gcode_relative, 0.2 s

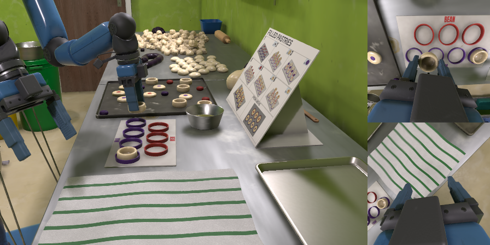R 395 -478 171, 50 -27 -82, -48 -88 0, 94. L 480 -36 94, 12 0 -99, -12 -99 -1, 51. Base. Camera 681 -1099 456, -5 93 -37, 100 5 -1

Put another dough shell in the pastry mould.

T2 G91 G1 X20.7 Y-40.3 Z-1.6 A-0.1 B0.2 C-0.4 S49.8
